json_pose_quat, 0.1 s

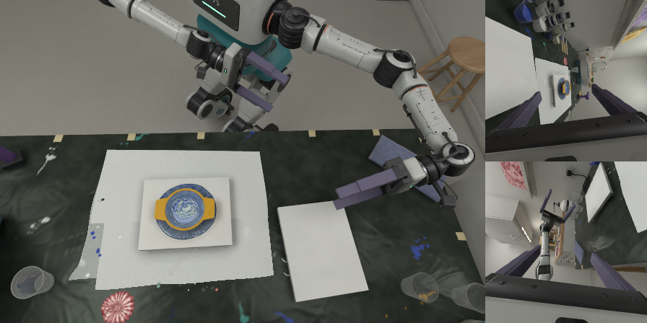R 258 341 205, -17 98 -14, 2 -14 -99, 128. L 393 646 210, 79 -50 -35, 29 -19 94, 128. Camera 717 562 809, -36 -23 -90, -66 75 7
{"right": {"position": [0.258, 0.341, 0.205], "rotation": [0.654, -0.752, -0.063, 0.058], "gripper": 0.128}, "left": {"position": [0.393, 0.646, 0.210], "rotation": [0.500, 0.719, 0.395, 0.278], "gripper": 0.128}}

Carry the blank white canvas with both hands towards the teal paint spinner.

{"right": {"position": [0.258, 0.341, 0.187]}, "left": {"position": [0.393, 0.646, 0.193]}}
